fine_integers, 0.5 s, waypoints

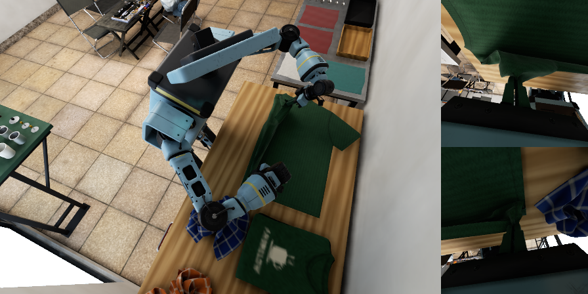R 366 -199 867, -54 -1 -84, 2 -100 0, 3. L 426 279 927, -59 9 -80, -16 -99 1, 4. Base. Camera 439 -593 1852, -24 45 -86, 92 38 -5
36600,-19892,86696,30123,243,-8784,328,42572,27856,92666,-29297,2343,9792,421,0,0,0

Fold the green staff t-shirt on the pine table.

38658,-19868,84467,29665,235,-10041,139,46981,27891,87488,-28438,3272,10966,134,-4,1,0
